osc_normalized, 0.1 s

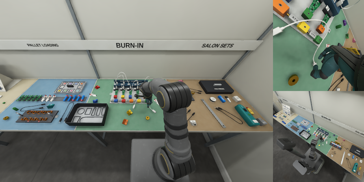R 425 51 58, -53 -12 -84, 80 -40 -45, 14, tips 14 21 90, 14 58 92, 5 37 62. Base. Head 0 48. Camera 18 159 699, 67 0 -74, 0 -100 0

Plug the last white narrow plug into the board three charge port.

[0.010, 0.031, 0.021, 0.050, -0.021, 0.099, 0.65, 0.000, 0.000, 0.000, 0.000, 0.000, 0.000, 0.000, 0.000, 0.000, 0.000, 0.000, 0.000, 0.000, 0.000]
